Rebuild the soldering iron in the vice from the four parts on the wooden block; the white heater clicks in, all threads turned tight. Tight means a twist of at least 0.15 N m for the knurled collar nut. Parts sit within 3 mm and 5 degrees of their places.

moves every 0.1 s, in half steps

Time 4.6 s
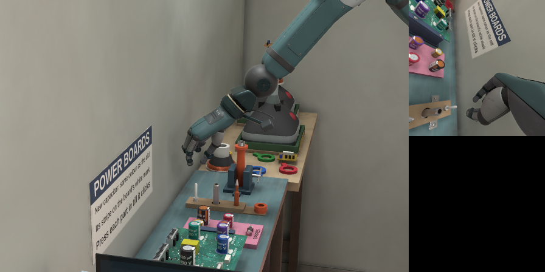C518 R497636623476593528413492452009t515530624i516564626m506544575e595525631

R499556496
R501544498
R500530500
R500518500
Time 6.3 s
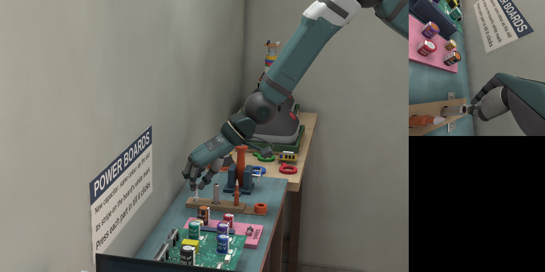C518 R497650623476593528413492452000t515536624i516556626m506544575e589533631

R500498500t500502500i500499500m500500499
R500490500i500501500
R500480500i500502500m500500501
R500468500
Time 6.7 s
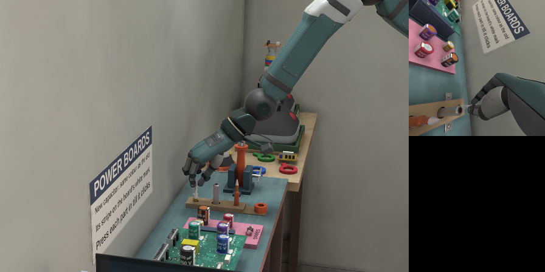C518 R497647623476593528413492452000t515537625i516556626m506544574e590532631

R501456502
R506438506t500501500
R514428515501502498500
R529424530501504498500t500501500i500499500
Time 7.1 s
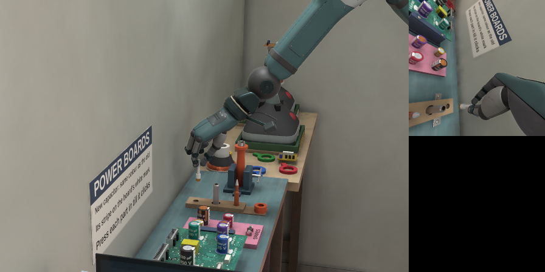C518 R500633625476593528412492453000t515538625i516557626m506544574e597524632

R545424545500508500500
R555426554500510500500
R558432557500510500500i500498499
R559444560500512500500
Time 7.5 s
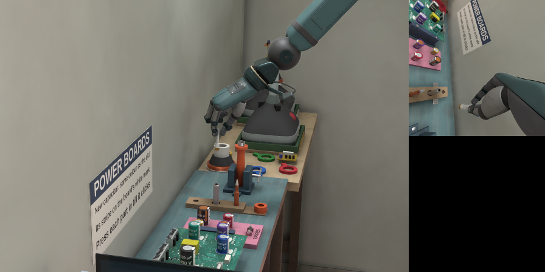C518 R512618636478593530409491459000t515538625i516556625m506544574e612513636

R559460562501512498500
R554478556501512498500t500501499
R546494549501510498500
R533508537501508498500
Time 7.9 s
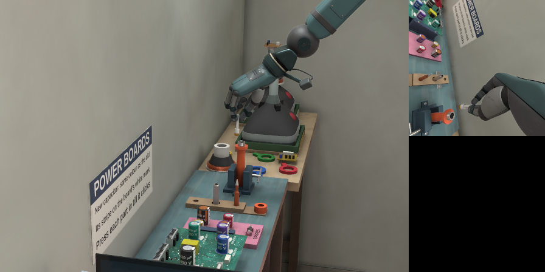C518 R523614647481593531406492467000t515538624i516556625m506544574e624507639

R520516523
R509516513500502500500
R502512507t501504499i501496499m500500498
Ri500497499m500500497
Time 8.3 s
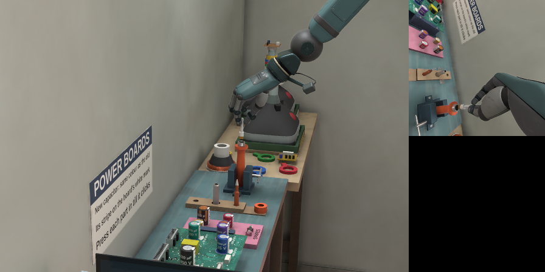C518 R525617649482593532406492468000t515538624i516555625m506544573e623507639

R500502500t500503499m500500497
R500502500500500500500m500500497
Rm500500497
hold
Rm500500498
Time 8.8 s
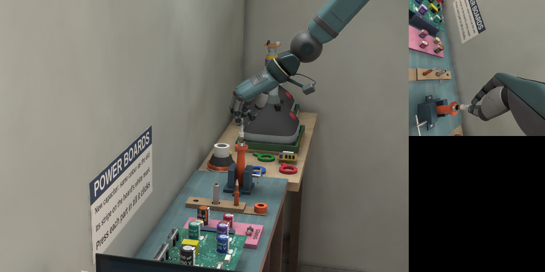C518 R525617649482593532406492468000t515538624i516555625m506544569e623507640

hold
R500504500
R502508499
R502512499
R500514500
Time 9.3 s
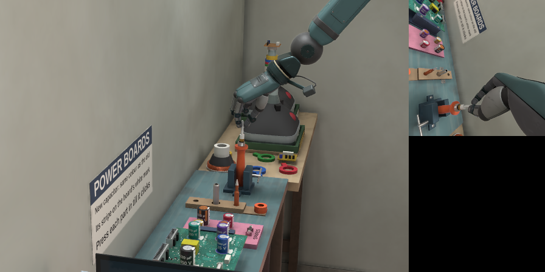C518 R525619649482593532406492468000t515538624i516555625m507544568e622508640

R500514500
R500510500
Rt501503499
Ri501497499m500500499
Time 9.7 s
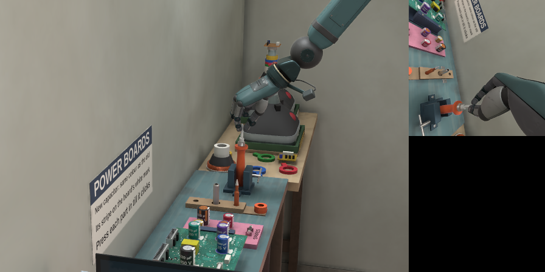C518 R525621649481593532406492468000t515538624i516555625m507544568e621508640

hold
Rt500503499
hold
R500500500t500501500i500499500
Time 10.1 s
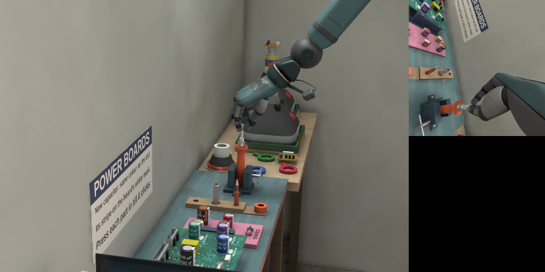C518 R525621649482593532406492468000t515538624i517555625m507544567e621508640

Rt500499500i499501500
R500498500496502499500t500496500i499503500
R499494502493508496500t500495500i499505500
R497488503487514494500t500492500i499508500m500500502
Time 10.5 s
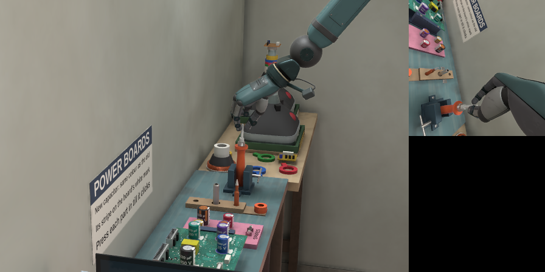C518 R525620649484594530405493471001t515535624i516558625m507544567e621508640

R497482503483518493500t500494500m500499504
R497478503480522492500
R499476504478526491500m500499503
R503480505478526491500m500500502
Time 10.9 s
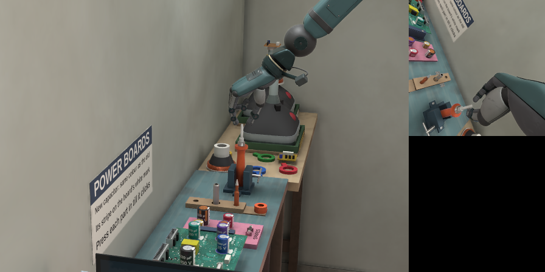C518 R525616649493598518401495488009t515530624i515564625m507543571e623507640

R507484504479528494500m500500502
R511494503481526494500
R514500502482524497500t500500501m500501502
R512502502488518498500
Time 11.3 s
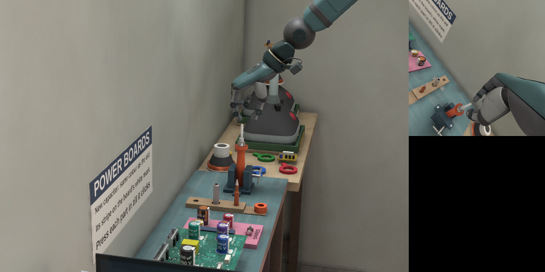C518 R527614649499600504400499507010t515529624i515565625m507543573e625507640

R510502503492512498500
R506504502
R502508501
R500510500
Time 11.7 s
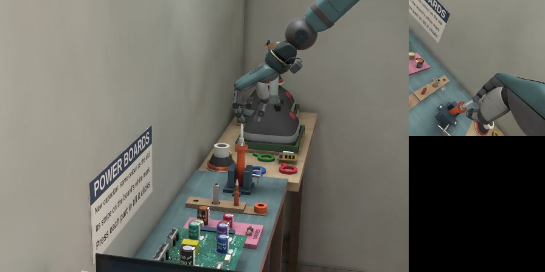C518 R529615649500600500401500513010t515529625i515565625m507544574e625507641

R500512500
R500518500500500500500
R500528500
R502536501
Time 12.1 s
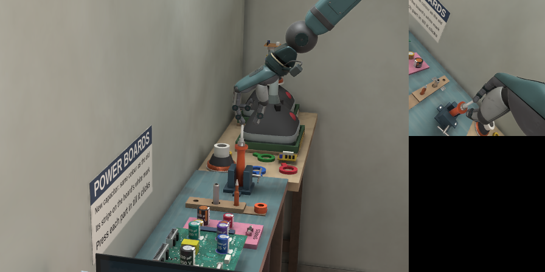C518 R528617649498600500401498513009t515529625i515562624m507544575e624507641

R504544499i499503502
R507544498
R509544499i499506503
Ri499508504
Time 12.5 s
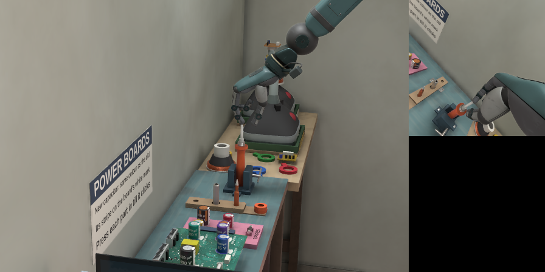C518 R527617649496600500401496513007t515529625i516559623m507544575e623507641

Ri498509504
Ri498510504
R509548499i498512503
R509552499i498513503
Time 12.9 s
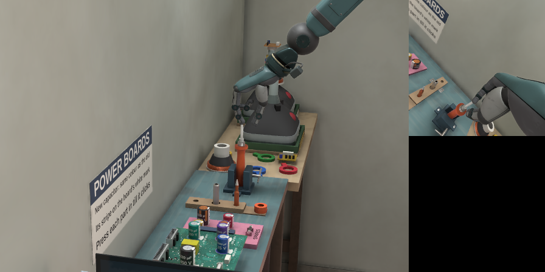C518 R527617649495600500401495513007t515529625i516559625m507544575e623507641

R509556499i498514503
R509558499i498515503
hold
R494504500501500498500t500502500i498514503
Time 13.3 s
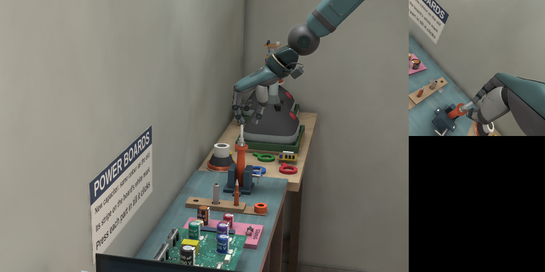C518 R528617649495600500401495513008t515529625i516560625m507544575e623507641

Ri498515504
Ri499505501
Ri501493499
R500498500500500500500i501490498
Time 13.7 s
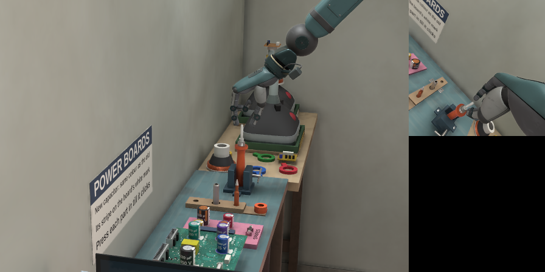C518 R527617649495600501401495513010t515531625i515568627m507544575e623507641

R498494499t500498500i501494498
R500486500499500496500
R504480501500500494500
R506484500500500494500
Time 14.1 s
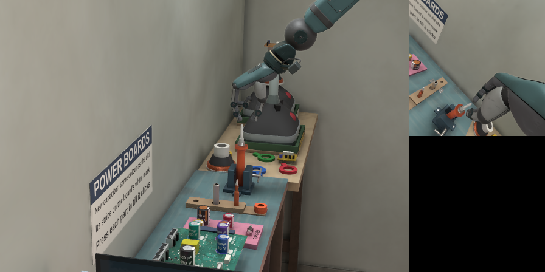C518 R527614649498600500401498513010t515529625i515564625m507544575e625507641

R508490500499500496500
R508496500
R506500500501500498500
hold
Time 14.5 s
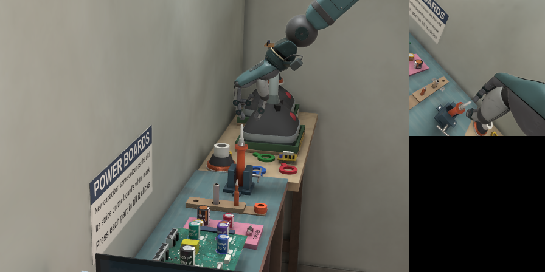C518 R528613649500600500401500513010t515529625i515564625m507544575e626506640

hold
R500500500
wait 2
R501506498
R499512498
R499512498
